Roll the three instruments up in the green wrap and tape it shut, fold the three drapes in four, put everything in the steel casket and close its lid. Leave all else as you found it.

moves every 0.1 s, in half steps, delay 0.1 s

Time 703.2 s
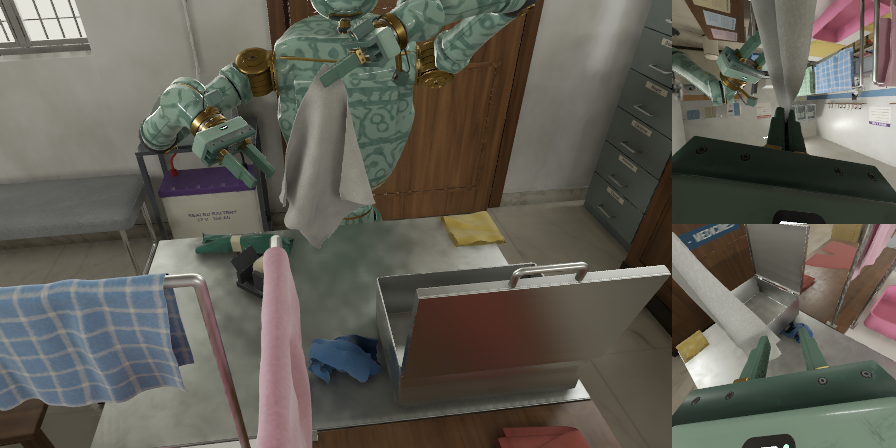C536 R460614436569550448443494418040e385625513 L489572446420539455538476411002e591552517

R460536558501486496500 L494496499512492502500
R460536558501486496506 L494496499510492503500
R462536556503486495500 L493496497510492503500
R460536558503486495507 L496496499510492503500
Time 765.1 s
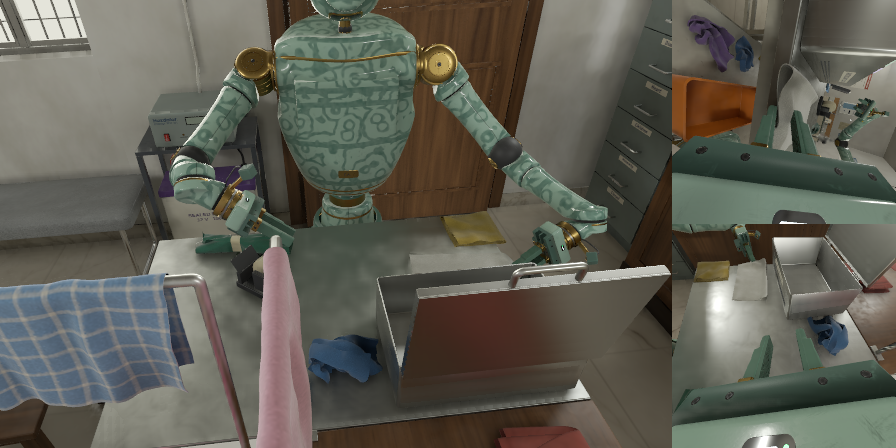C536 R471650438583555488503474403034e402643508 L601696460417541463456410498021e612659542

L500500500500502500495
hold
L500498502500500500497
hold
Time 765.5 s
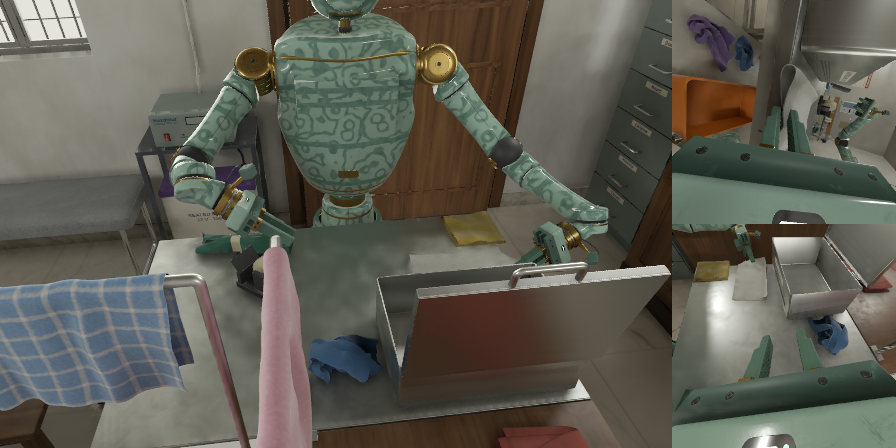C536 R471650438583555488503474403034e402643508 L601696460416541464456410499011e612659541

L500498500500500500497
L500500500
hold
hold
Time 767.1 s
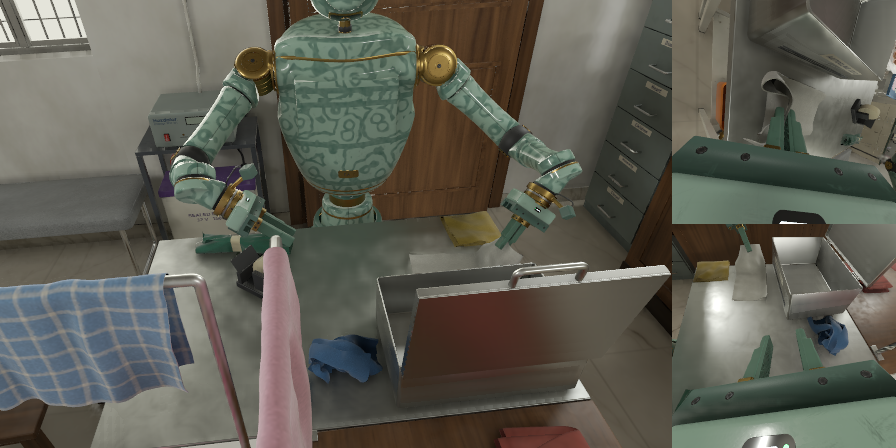C536 R471650438583555488503474403034e402643508 L588678460444576467420440498003e620653548

L466482501501500467500
L466486503501502467500
L466484503501502467500
L468484503501500467500
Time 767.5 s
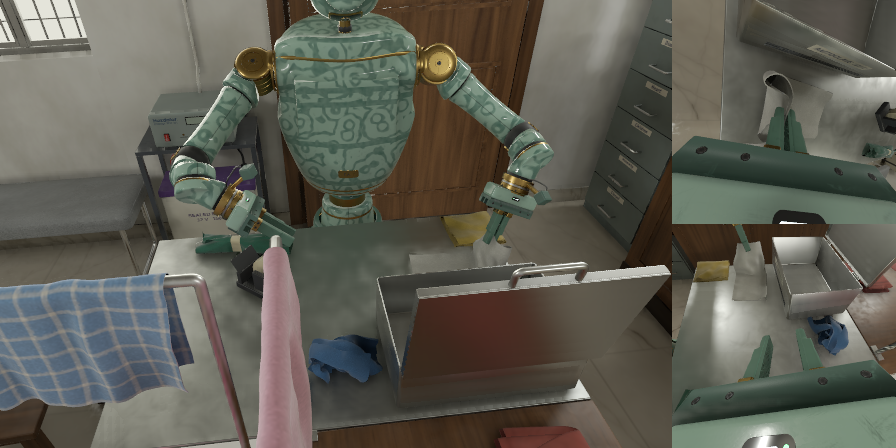C536 R471650438583555488503474403034e402643508 L580674460466589468407464498003e621649543

L468486501501500467500e485490454
L466494501501500467500
L466502501501500465500
L466506501501500465500
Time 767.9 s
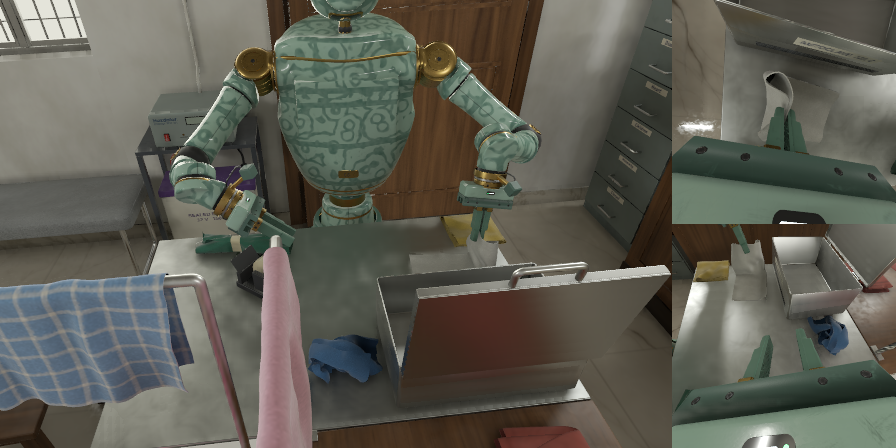C536 R471650438583555488503474403034e402643508 L572672460490594469401488497003e618646533

L466506501501500467500
L466506501501500467500
L468506501501500465500
L470510500499500468500
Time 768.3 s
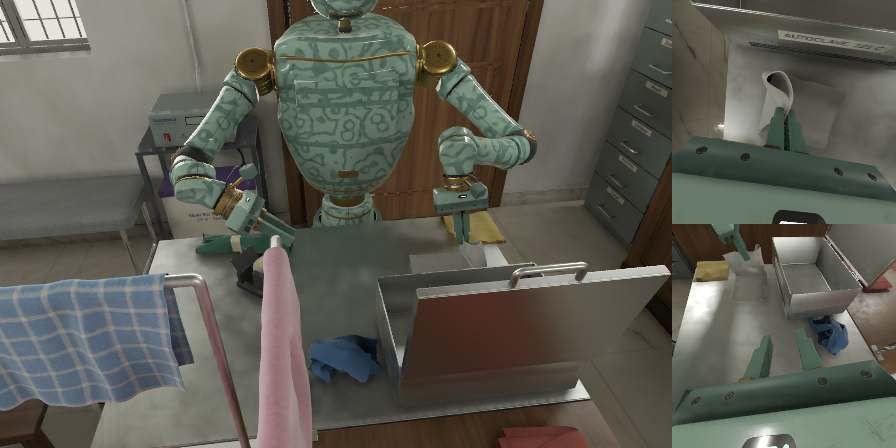C536 R471650438583555488503474403034e402643508 L565674460514594469401514497003e611644522

L472516500500500472500
L472518500502500471500e463476453
L472518500502500471500e464462449
L472518500500500472500e458460449
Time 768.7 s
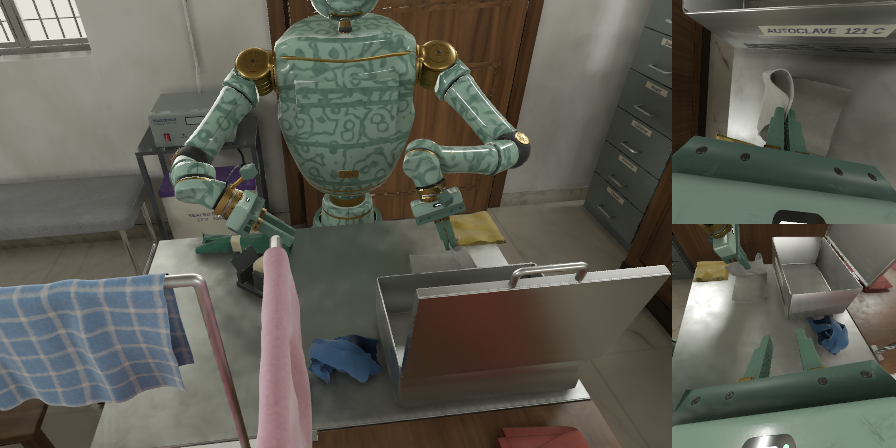C536 R471650438583555488503474403034e402643508 L558677460535589470407536498003e603641512

L472518502500500472500e450460451
L472522502502500471500e442462452
L474526500502500469500e433466455
L474528500502500469500e424470461
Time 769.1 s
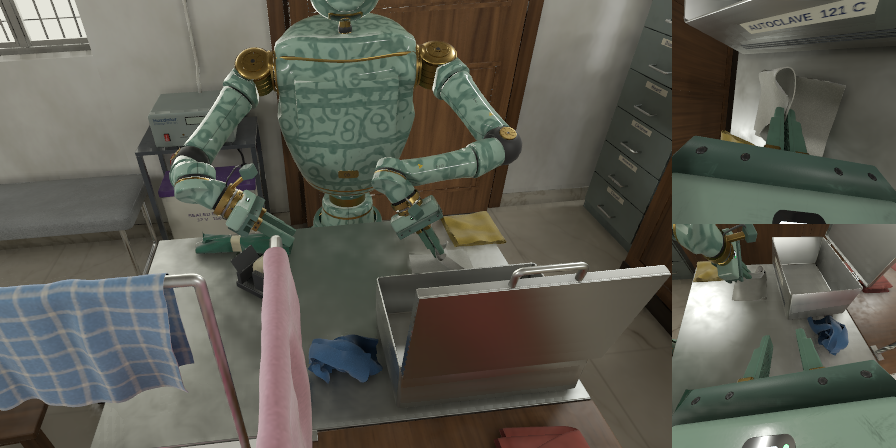C536 R471650438583555488503474403034e402643508 L552682460554579470417556498003e593632501

L474526500502500471500e423476469
L484514500499500482500
hold
hold
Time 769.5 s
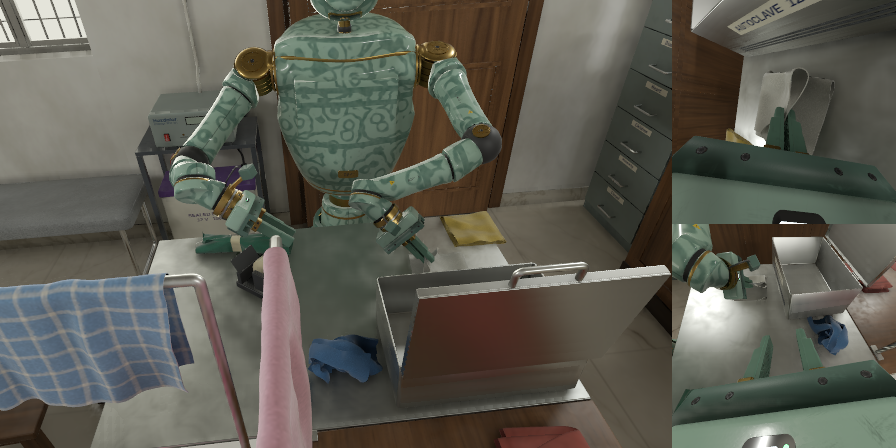C536 R471650437583555488503474403034e402643508 L548687459567568470429570498003e578627494

hold
hold
hold
hold
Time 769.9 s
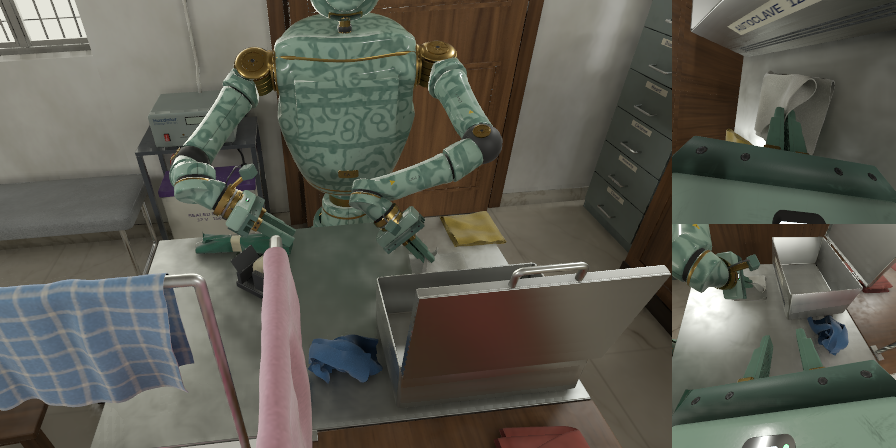C536 R471650438583555488503474403034e402643508 L548687459567568470428570498003e578627494

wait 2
L488514502501498494500e473500494
L478528503503498490500e450500491
L480524501501500490500e454500492
L488514502499502494500e473500496
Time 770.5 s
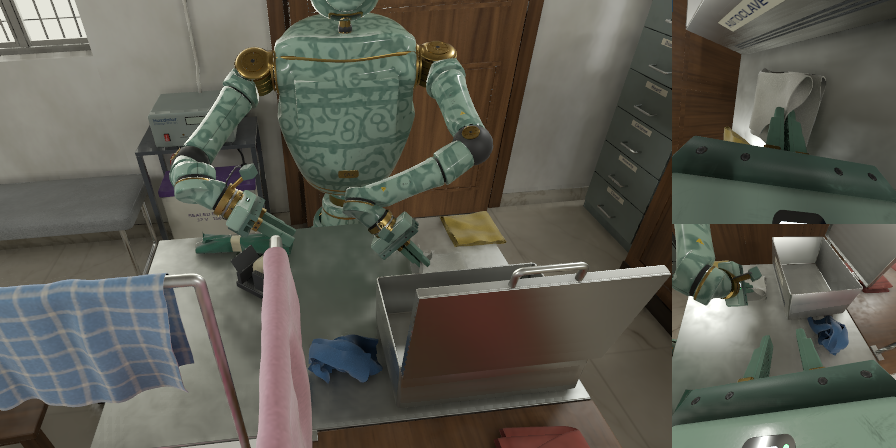C536 R471650437583555488503474403034e402643508 L545691460571565472432573498003e573628493

L492510501499500496500e481498497
L494508501501500496500e482498499
L496504501e490498499
hold
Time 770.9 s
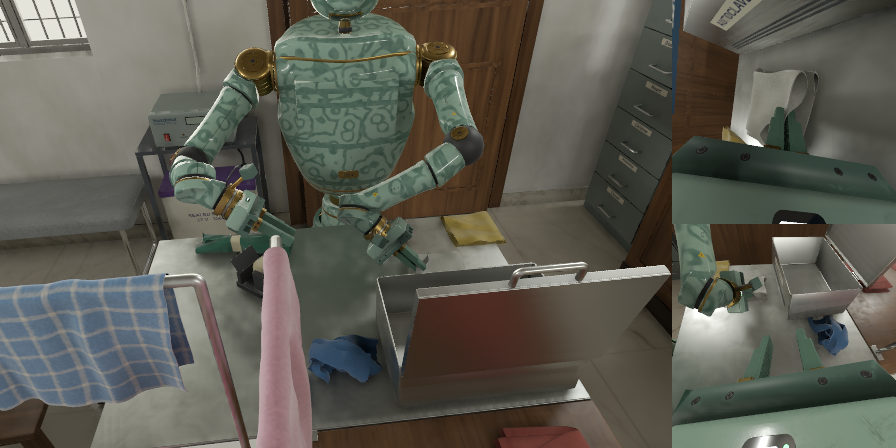C536 R471650437583555488503474403034e402643508 L543693460573562472435576498003e567627492

hold
hold
L500500500498500500510
Le498492498
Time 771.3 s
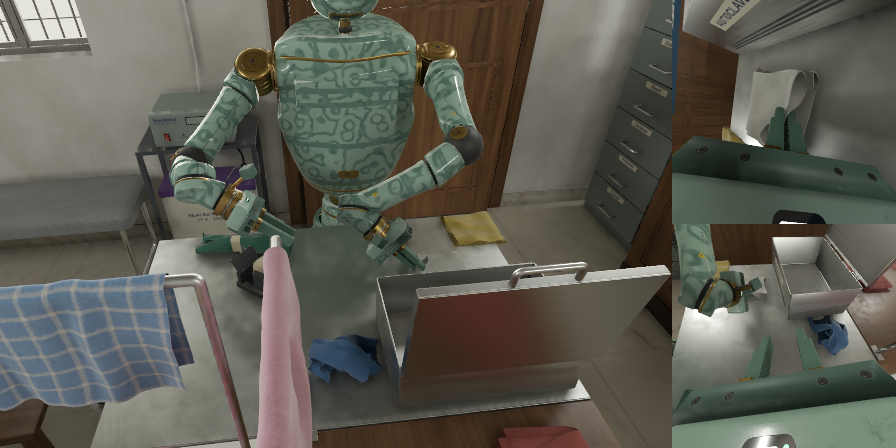C536 R471650438583555488503474403034e402643508 L543693460573562472435576499003e567627492

hold
L498498500500500502500
L484498502
L470496504
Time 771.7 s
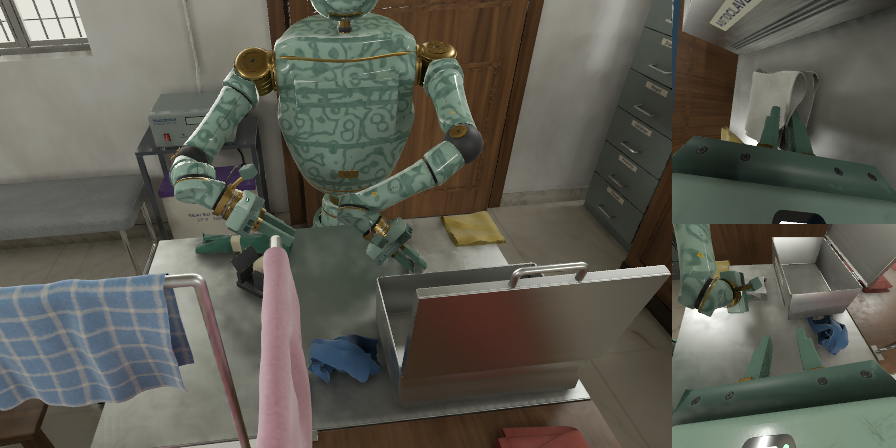C536 R471650438583555488503474403034e402643508 L543693459572563471434575498013e567626492

L462496505e459488496
L464494503498500502503e459480494
L478482503500498512500
L490472501501498524495
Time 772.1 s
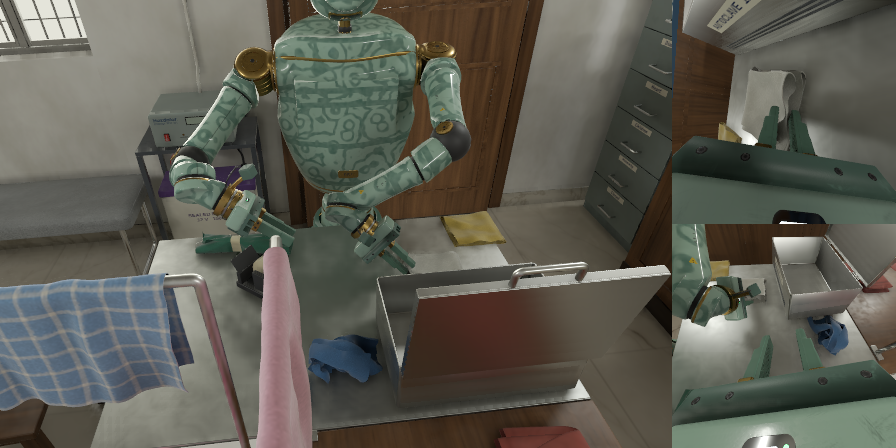C536 R471650438583555488503474403034e402643508 L535692460571564471433574498016e559624491

L498468500502498530500
L502468502504498530500
L512470500504498530497
L526472498502498528500
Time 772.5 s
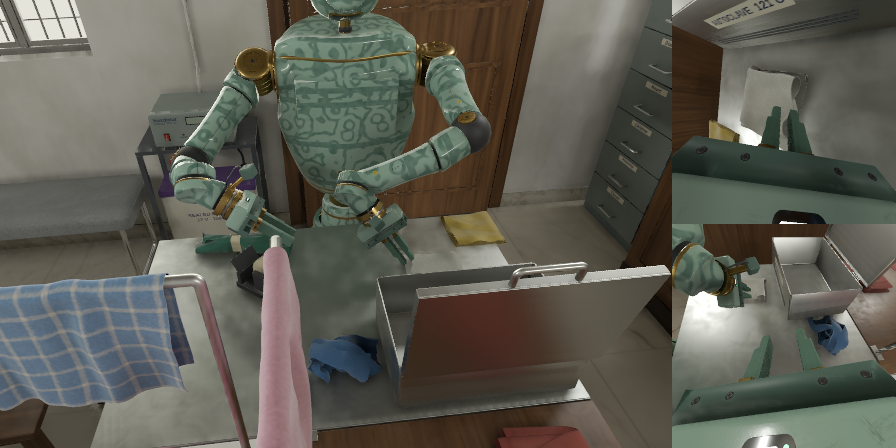C536 R471650438583555488503474403034e402643508 L535685460556578474419558498006e569618490

L534474499502498528500
L536474499502498528497
L534474497502498526500e579506529
L530476498501498524500
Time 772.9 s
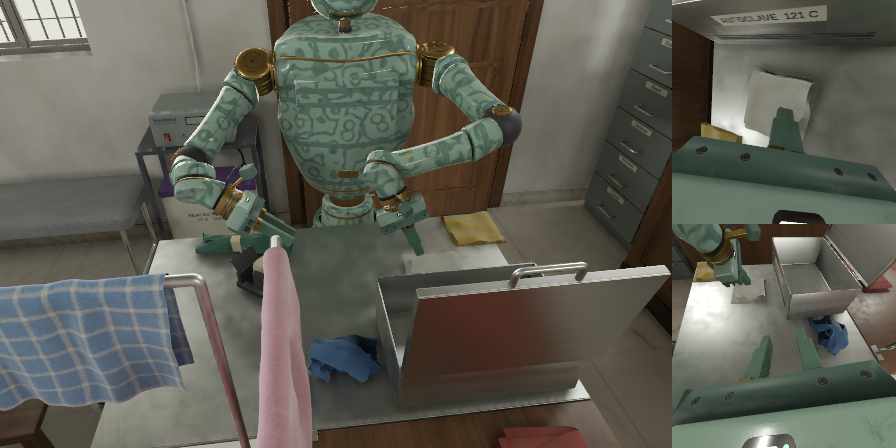C536 R471650438583555488503474403034e402643508 L542679460539589475408539497000e587617494

L520484499502498516500
L508494501501500506500
hold
hold
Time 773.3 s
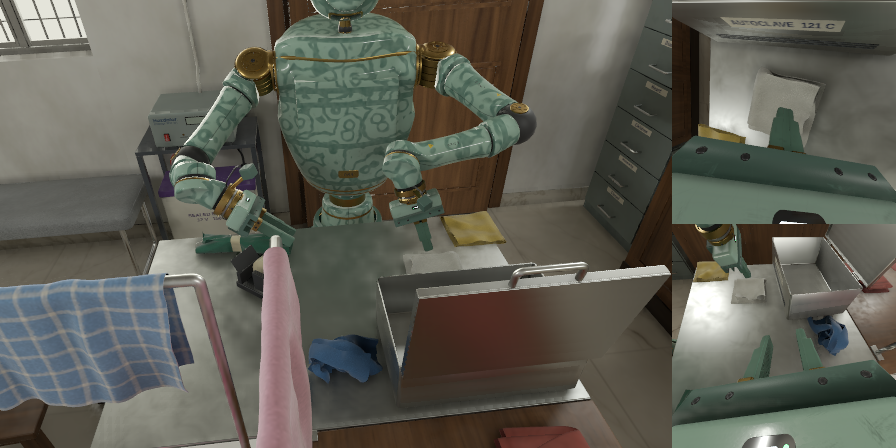C536 R471650438583555488503474403034e402643508 L546677459530592476405530497000e597618498

R503504490495502505500 L498504500504516499500
R507510477491506509503 L498508500508532501500
R508512473492506511500 L498512500510536501500
R508512473490506512500 L496512501512536500500
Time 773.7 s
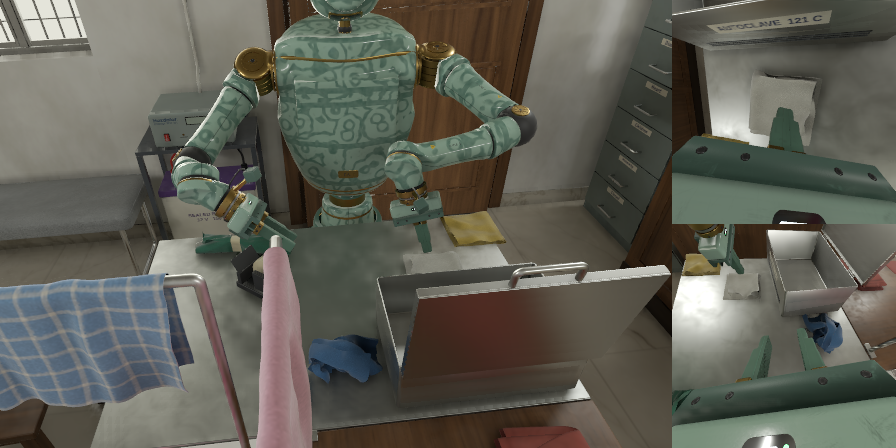C536 R472652434580558484502471404037e403643507 L545678459526594476405530513000e598619499

R506512475490506512500 L496510501510538501500
R506512475490506512500 L496510503510538503500
R508510473490506512500 L498510502510536503500
R508510473492506511500 L498510502510536501500
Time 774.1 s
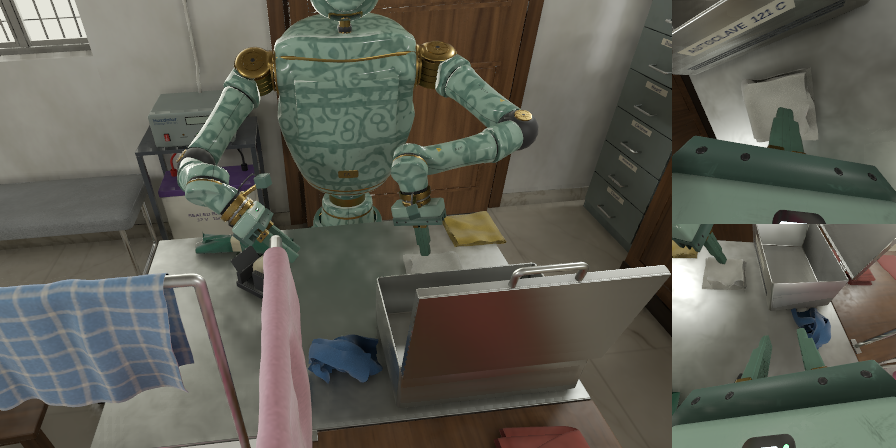C536 R473655428574563476501464407037e407643505 L544680459518596478413526541000e600623501

R506512473492508511500 L496512503510538501500
R506510475490508512503 L496510501510538503500
R506510475490506512500 L496510503510536503500
R506510473490506512500 L498510502510536501500
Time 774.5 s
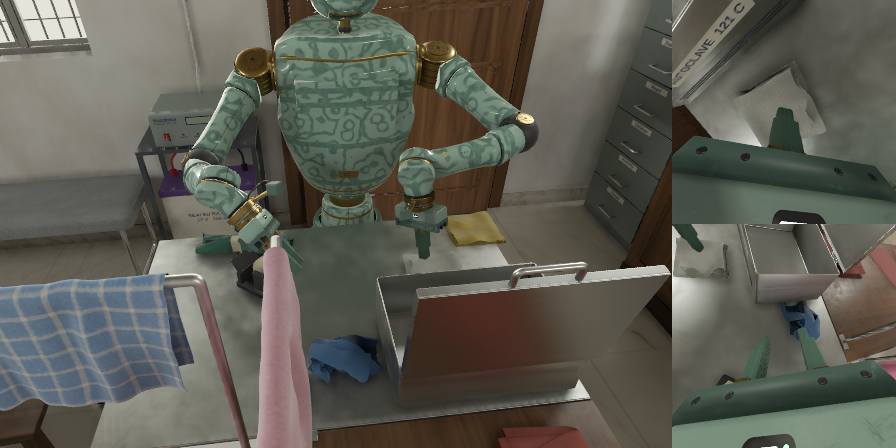C536 R475657422567568468500458409040e410642503 L544683459511598481428521566000e602626503

R506512473490506512500 L498512502510538501500
R506510473489506510500 L498510502510538501500
R506510475491506509500 L497508505510536503500
R506510473492506511500 L497510505512536502500
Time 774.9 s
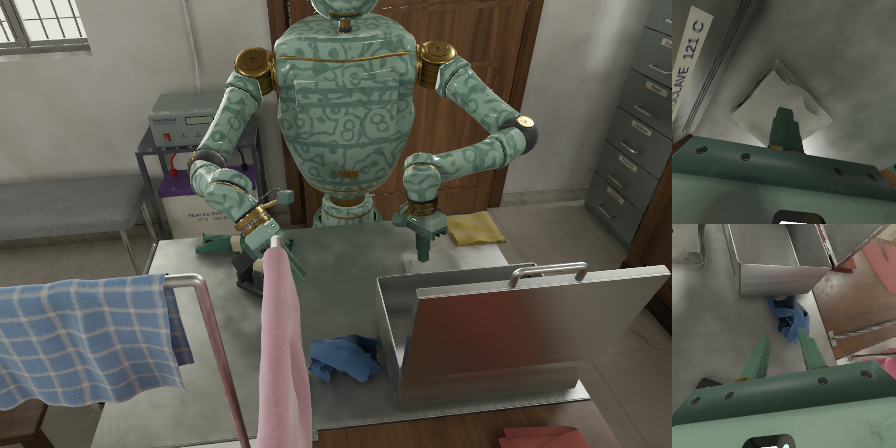C536 R476660417561570462500452412040e414642501 L543685460507599486447516583000e602628504

R510514470490508514500 L498516502510534501500
R515520467488508514503 L498522500508534501500
R517522465488506512500 L498524502508534501500
R517522463488506512500 L498524502510532501500
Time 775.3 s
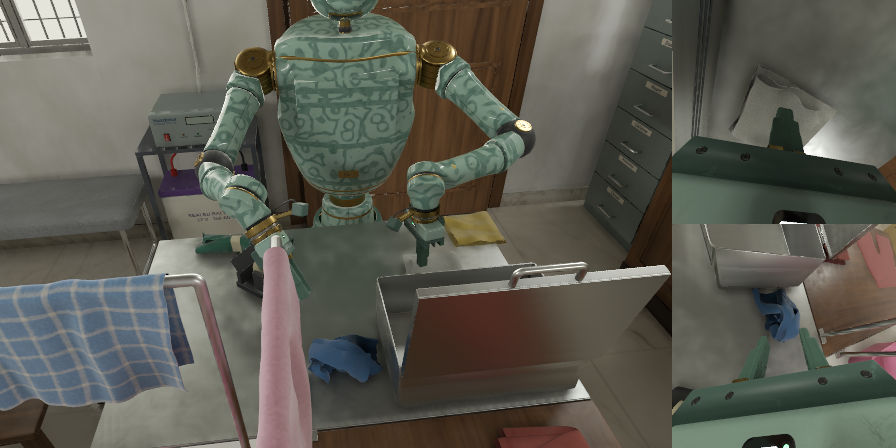C536 R479664409551572453501445417043e420641498 L543690460502600493474507596000e602631505

R517520463488508512500 L498522502510532501500
R515518467490508512500 L498522502508530501521
R510512482 L500514502504518501500
R501504496496502503500
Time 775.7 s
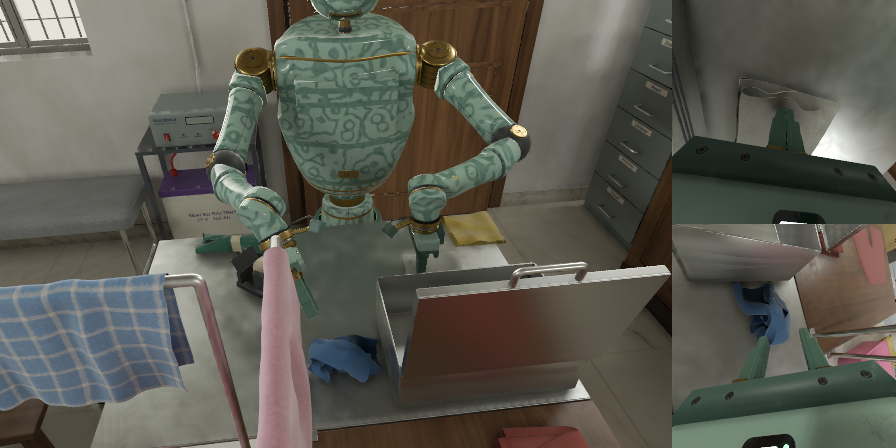C536 R482668401543572445502439421043e427640496 L543695460501600500496500600015e599634505

L500498502500502500500
L500498502500500500521
L500498500
L500498500500500500521
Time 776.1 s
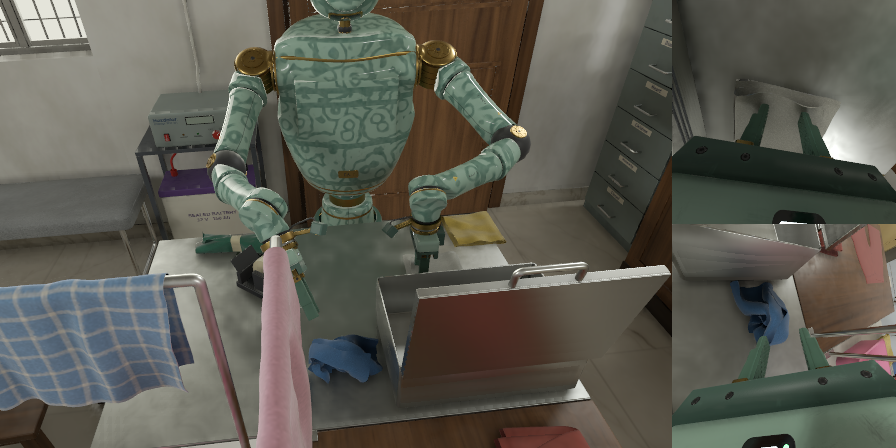C536 R482669401542572444502438422043e428640496 L543695461500600500497500600042e599634505

R500498500
L500500500500500500521
L500500500
hold
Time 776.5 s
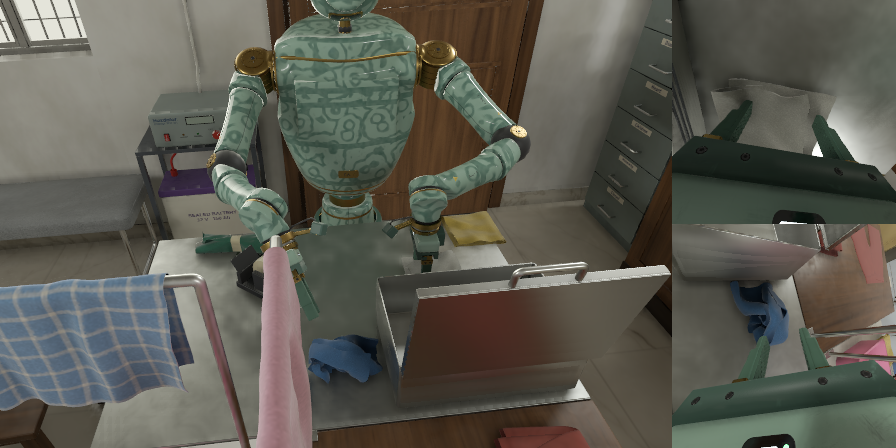C536 R482669401542572444502438422043e428640496 L543695460500600500497500600084e599634505

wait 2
L498498502
L499498504
L499500508498500500500
L500500514
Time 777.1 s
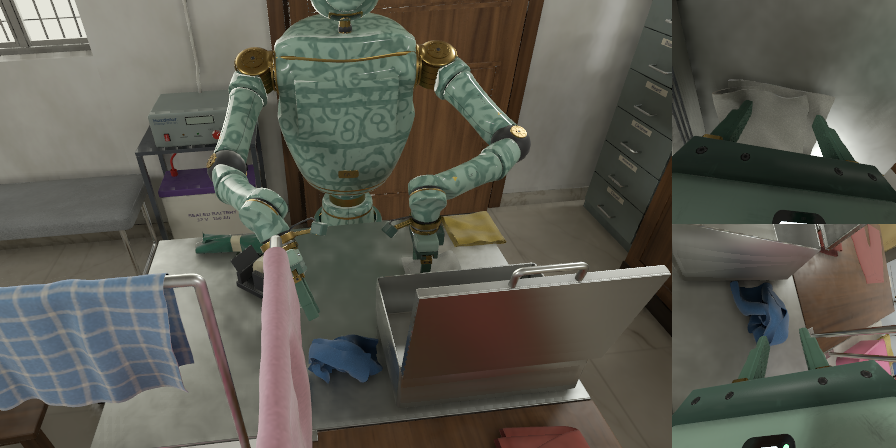C536 R482669401542572444502438422043e428640496 L542695461500600500498500600084e599634505

L500500516e507508507
L500498516
L500498516
L498500516
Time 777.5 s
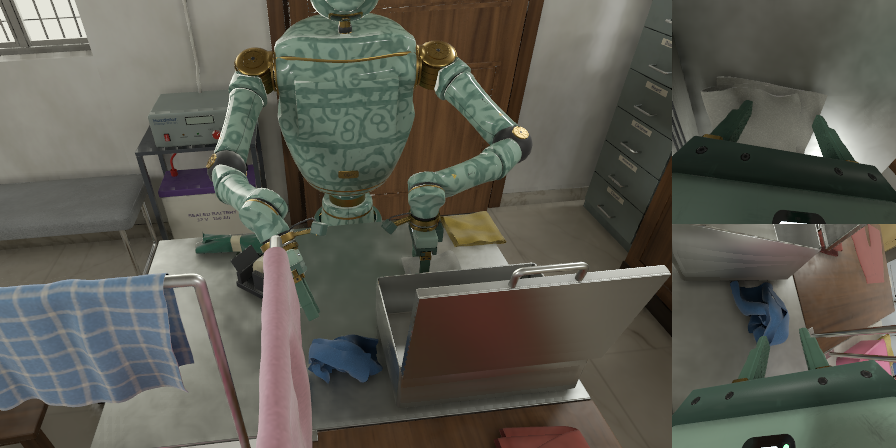C536 R482669401542572444502438422043e428640496 L542695464500600499497501600084e601635507

R500498502 L498500516
L500498514
hold
L501500504
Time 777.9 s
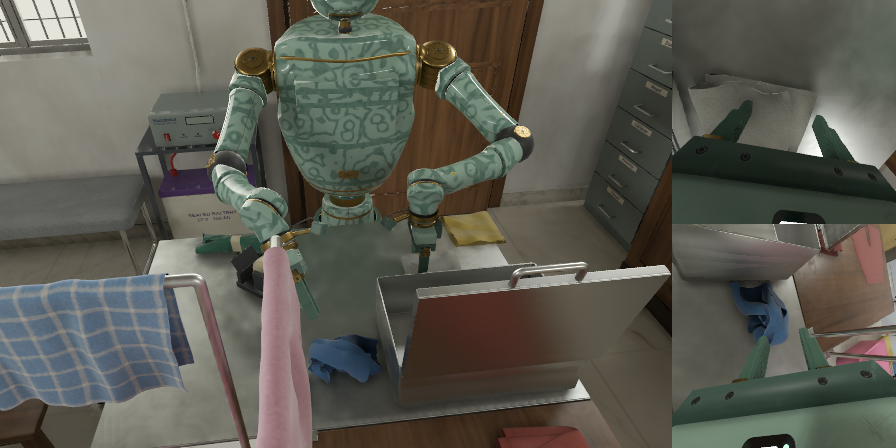C536 R482669401542572444502438422043e428640496 L542695467500600499497501600084e602635507

hold
hold
L491492495500500500495
L484486488498500500500
L482490486498500500495
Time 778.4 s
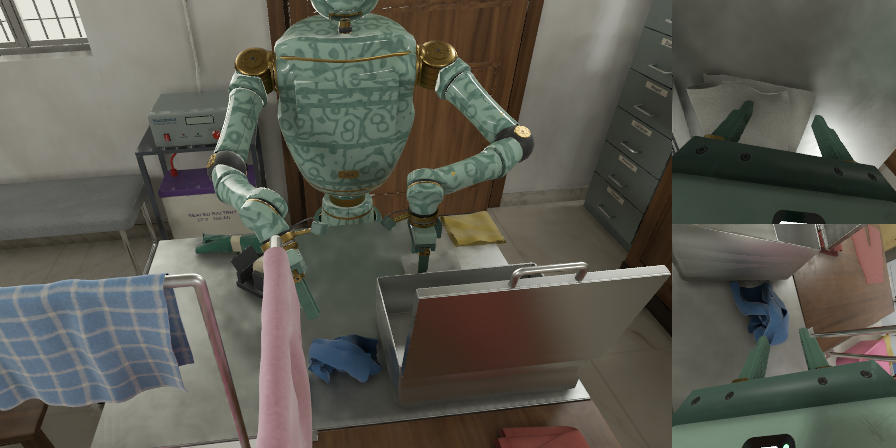C536 R482669401542572444502438422043e428640496 L542694467500600500497500600079e602635507

L482500488
L489506494500500500496
L496506499
L500504500
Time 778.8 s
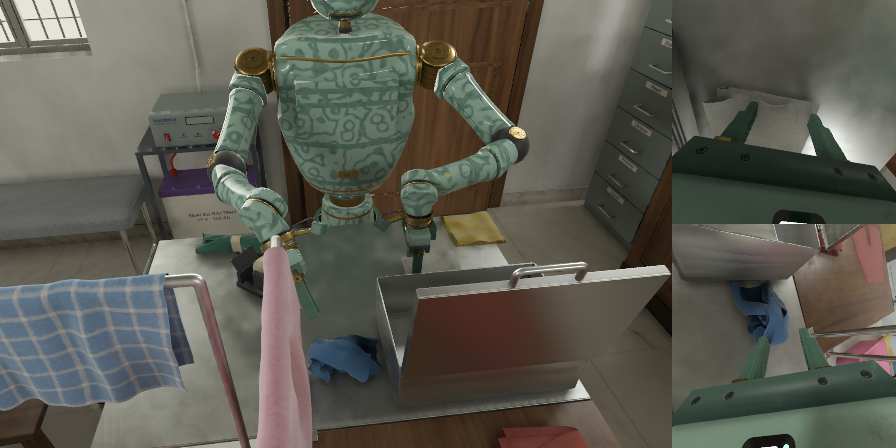C536 R482669401542572444502438422043e428640496 L538694464500600499497501600070e599635505

L500504502
L500502502
hold
hold
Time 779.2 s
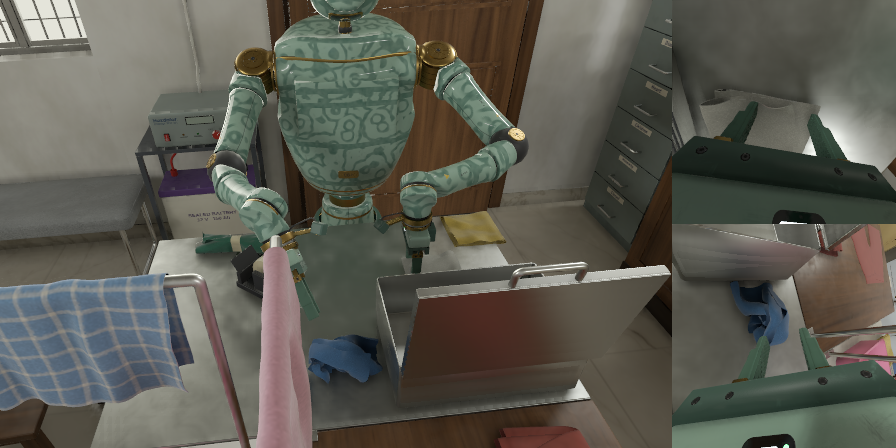C536 R482669401542572444502438422043e428640496 L538695464500600499497501600070e599635505

hold
L500500500
hold
L500502500498500500500
hold
L500502502
hold
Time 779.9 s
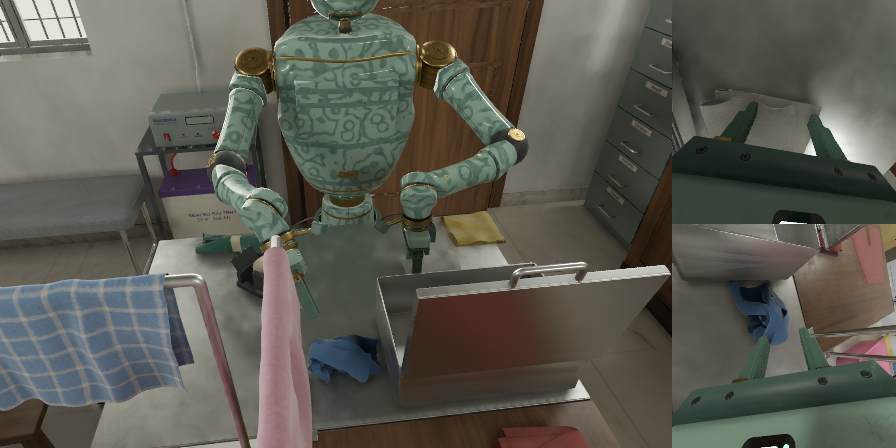C536 R482669401542572444502438422043e428640496 L538695464500600498497502600070e599636505

L500502500
L500502500500500500496
L500502502
L501502504500500500497
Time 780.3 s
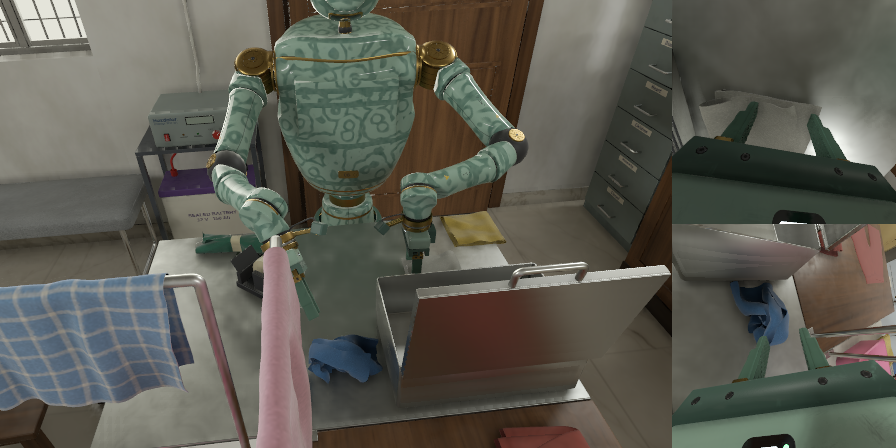C536 R482669401542572444502438422043e428640496 L538696464500600498497502600070e599636505

L501500506
L501500506500500500497
L501502506
L499502506500500500496
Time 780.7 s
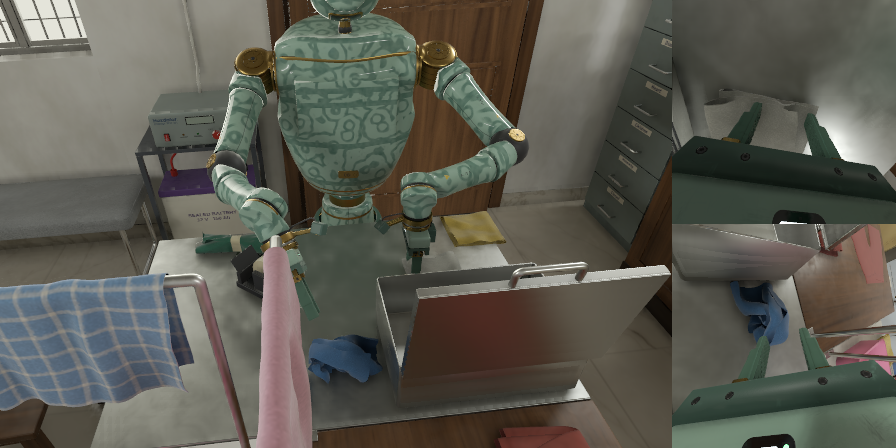C536 R482669401542572444502438422043e428640496 L538696465500600498497502600060e599636506

L499500506
L499500506500500500497
hold
L501502504500500500497
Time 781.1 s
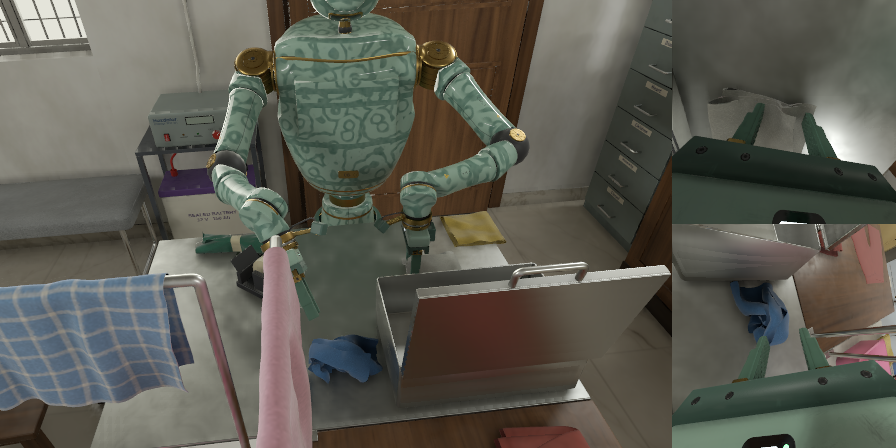C536 R482669401542572444502438422043e428640496 L538696466500600498497502600054e599636506

hold
hold
hold
hold
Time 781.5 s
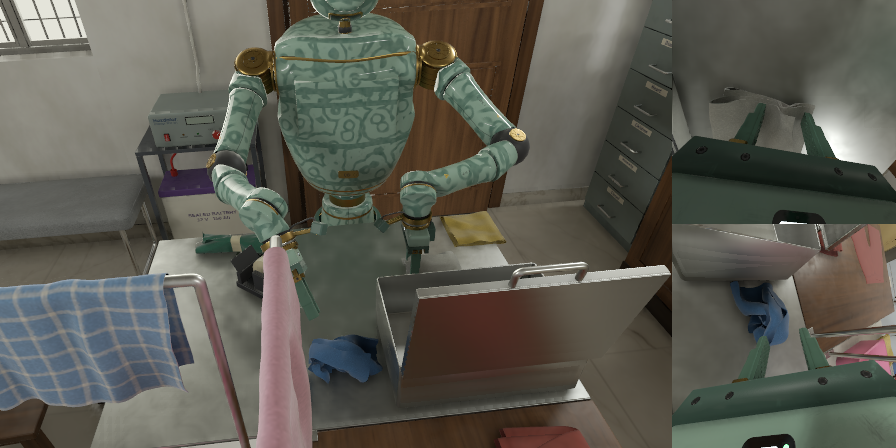C536 R482669401542572444502438422043e428640496 L538696466500600498497502600051e600636506

L500502502500500498509
hold
L500500502500500500506
hold
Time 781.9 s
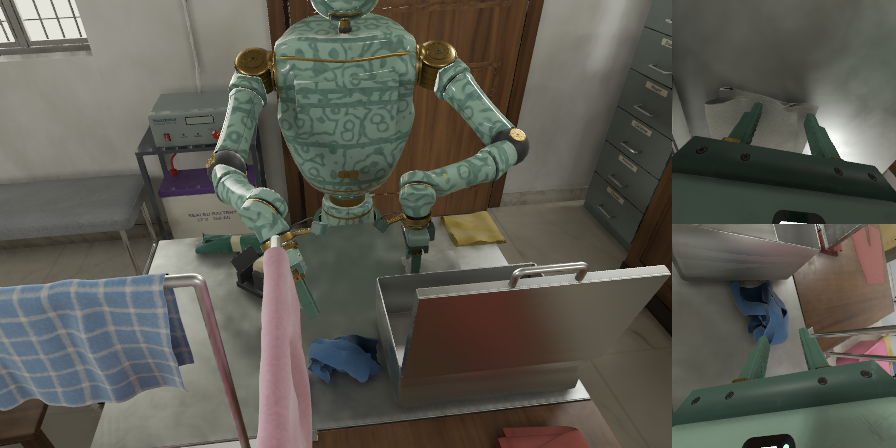C536 R482669401542572444502438422043e428640496 L538696466500600498497502600060e599636506

L500502502500500500506
hold
L496500501
L482500501
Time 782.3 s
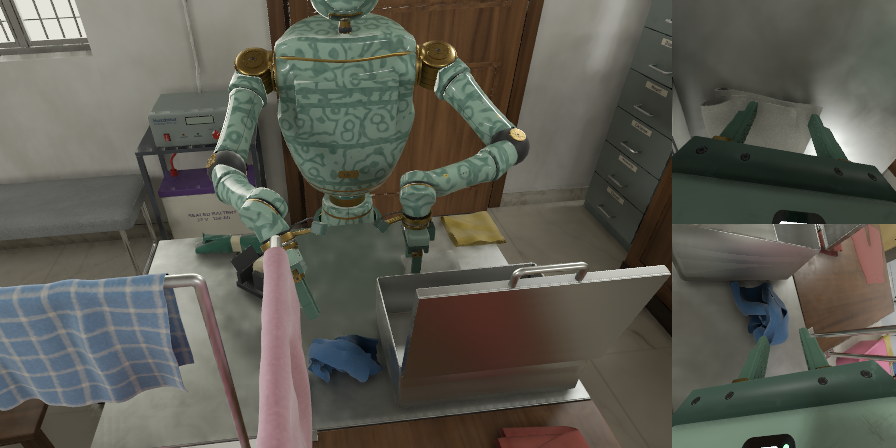C536 R482669401542572444502438422043e428640496 L538696466500600498497502600072e600636506

L464502499
L445502500
L433500500
L429500498
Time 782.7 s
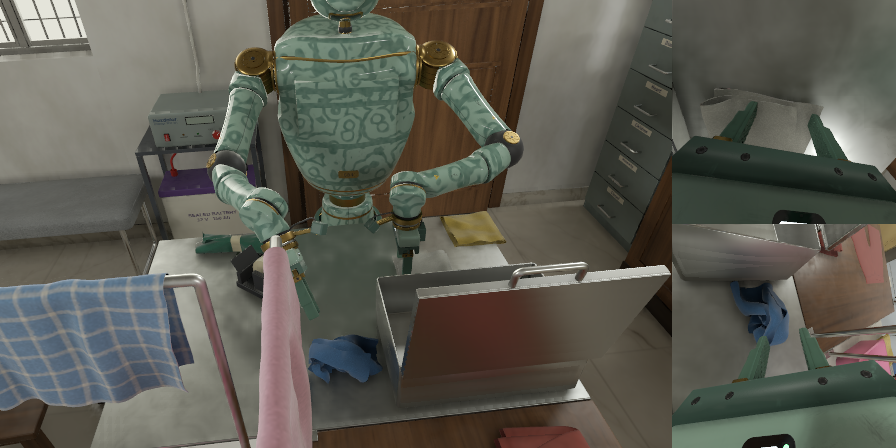C536 R482669401542572444502438422043e428640496 L531696466500600498497502600072e594637503

L429502498
L431502500
L431500500
L431500498
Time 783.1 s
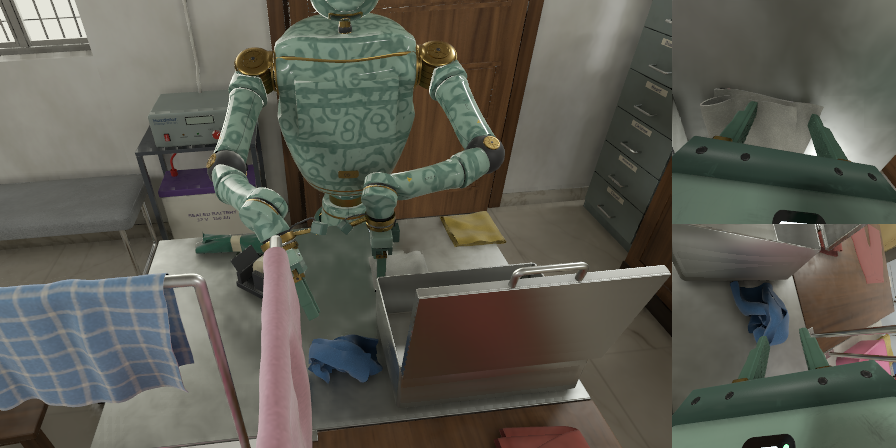C536 R482669401542572444502438422043e428640496 L516696466501600498497502600072e581637498

L431502498
L431500500
L433500500
L447502500
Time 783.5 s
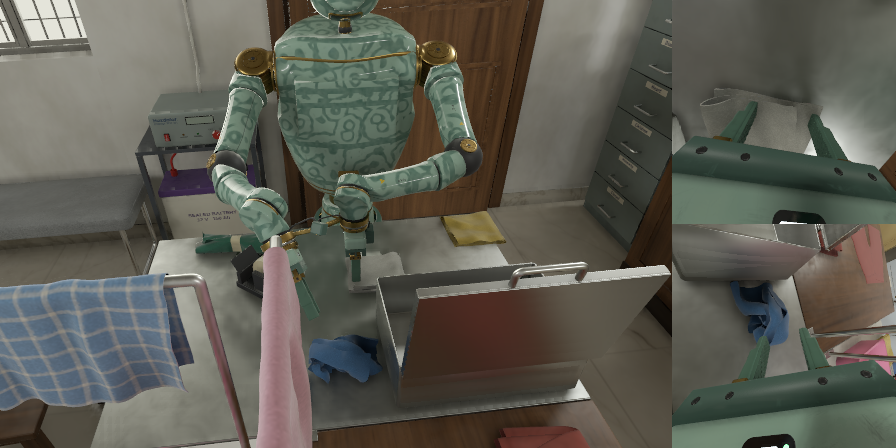C536 R482669401542572444502438422043e428640496 L501696465501600499497501600072e567637496

L464500499
L482500501
hold
hold
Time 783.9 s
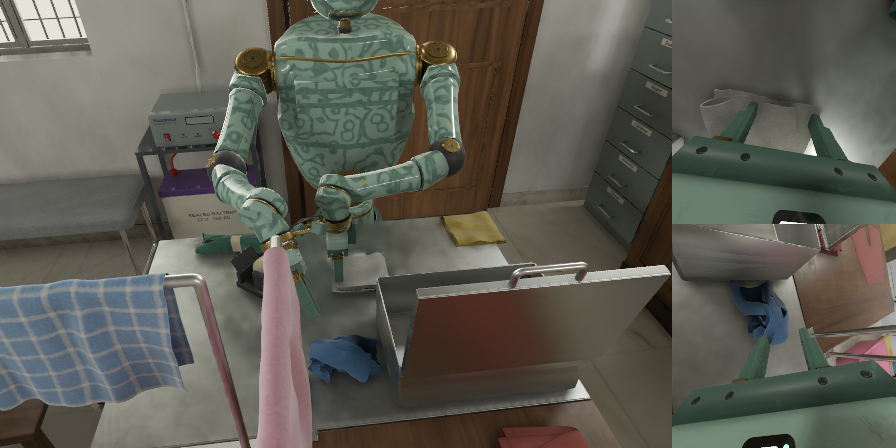C536 R482669401542572444502438422043e428640496 L493696465501600498497502600072e559636495

L500474498
L500448498498502502497
L512440502499502504500
L529446506499500506495
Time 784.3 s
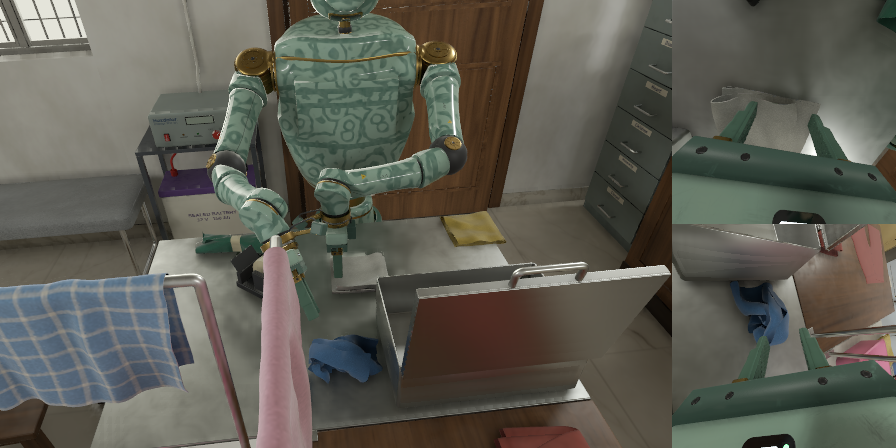C536 R482669401542572444502438422043e428640496 L493691465500600498498502600070e560634494

L535450505499500508495
L535450503499500510495
L533450505499500510500
L535450505499500508496
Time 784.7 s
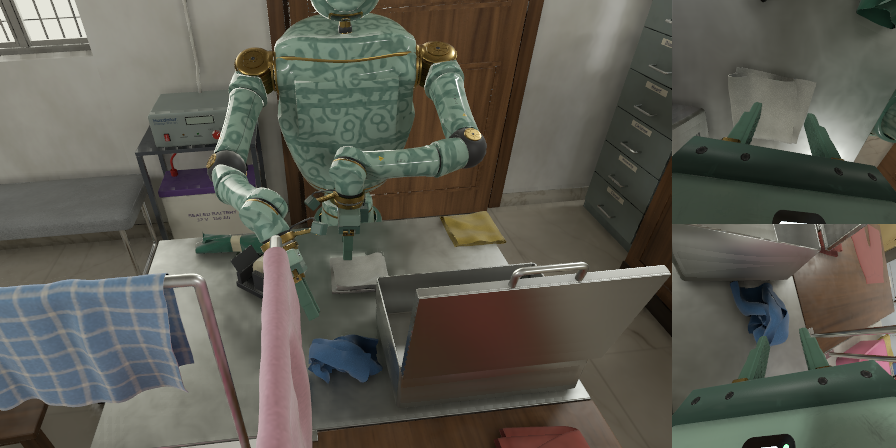C536 R482669401542572444502438422043e428640496 L498681466495600497498503600060e571629493

L539450504499500508500
L543452506499500508497
L545454506499500510500
L547454505499500510497
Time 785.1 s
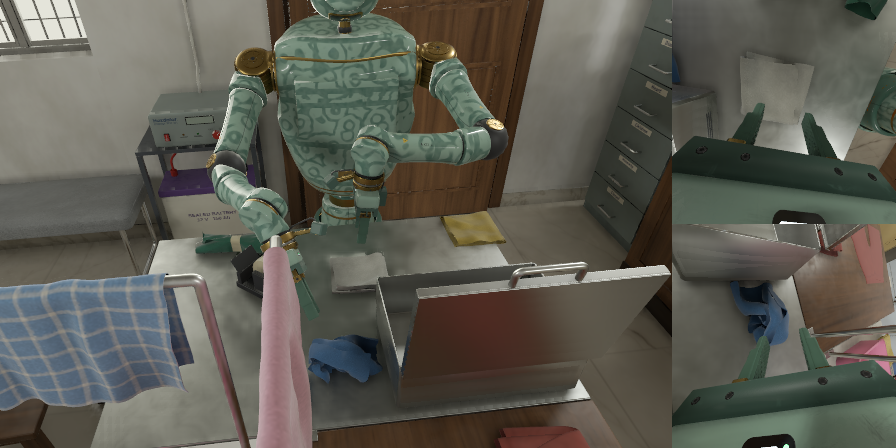C536 R482669401542572444502438422043e428640496 L506670466488599495498505600053e582624494

L547454505499500508500
L541458506499502508500
L525474504
L510490501
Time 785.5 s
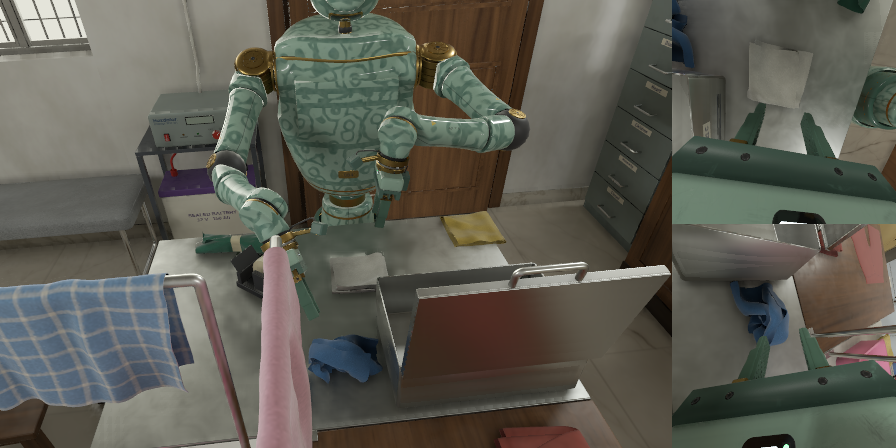C536 R482669401542572444502438422043e428640496 L517659468480598494498506600050e594620498

hold
hold
R508504497493506505496
R515510492485512510500
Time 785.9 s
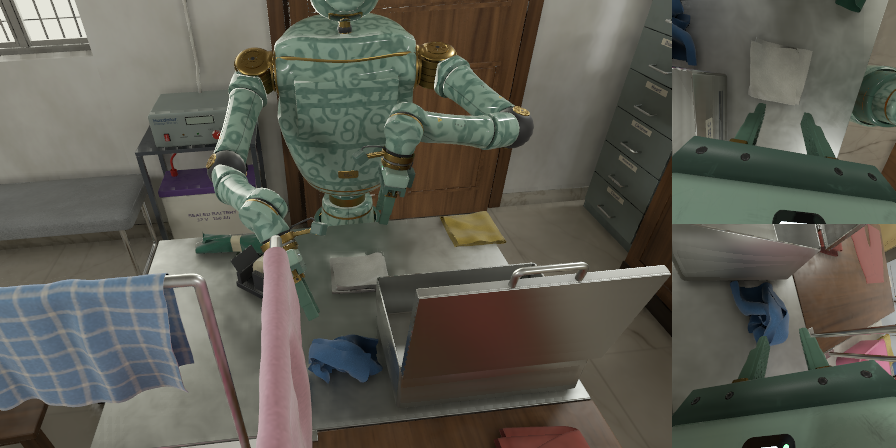C536 R482669401542572444502438422043e428640496 L519658467479598494498506600050e596620498

R519514491482512513494
R517512491480512513500
R517510493478514513495
R517510493479514511494
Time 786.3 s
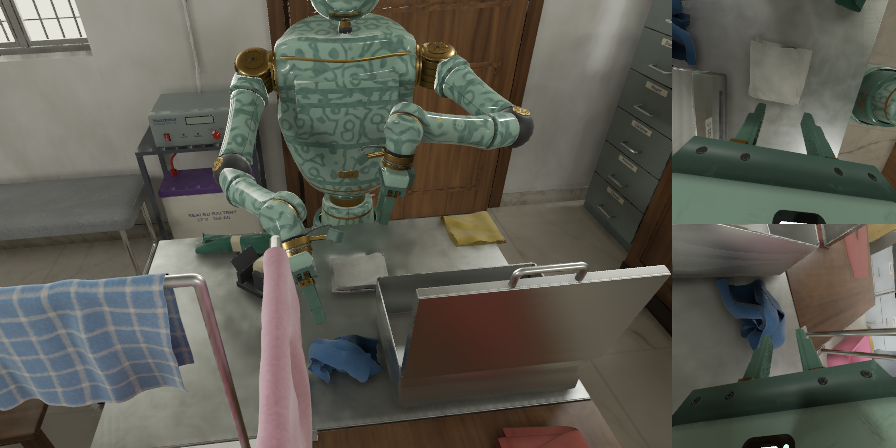C536 R486671399531567433502429430033e431644497 L519658467479598494498505600050e596620498

R512516484489508508500
R511522476496502503500
R508524473
R508524473
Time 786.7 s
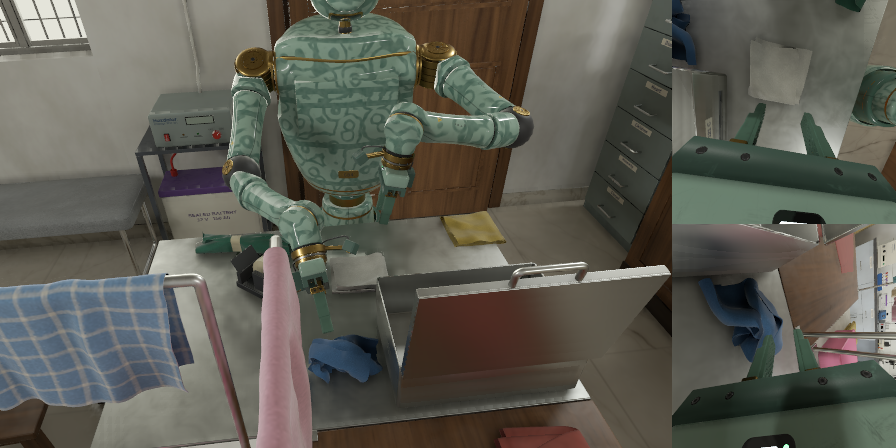C536 R489675395522562425502423437027e437645497 L519658467479598494498506600050e596620498

R508524473
R508522475
R504514485
hold
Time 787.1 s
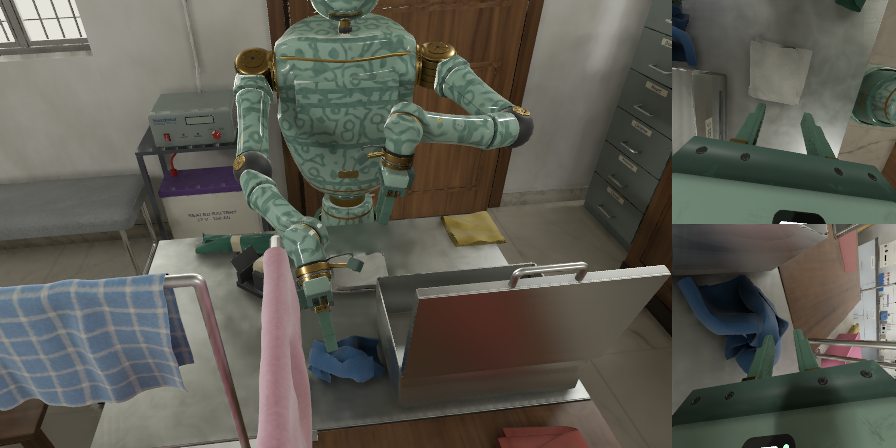C536 R490680390523562425502423437027e445640494 L519658467479598494498506600050e596620498

hold
R500498502500500500494
hold
R500498500500500500497
